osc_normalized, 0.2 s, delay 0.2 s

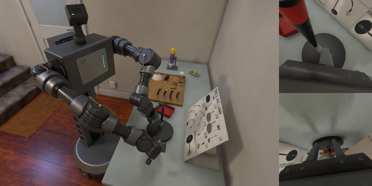R 620 -25 52, -24 63 -74, -93 -36 -1, 44. L 573 107 69, 34 42 -84, 78 -63 0, 0. Base. Camera 858 -532 863, -46 64 -62, 81 59 0

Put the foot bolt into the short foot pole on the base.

[0.000, 0.000, 0.000, 0.000, 0.000, 0.000, 0.20, -0.262, 0.058, 0.101, -0.187, 0.104, -0.086, 1.00, 0.000, 0.000, 0.000]
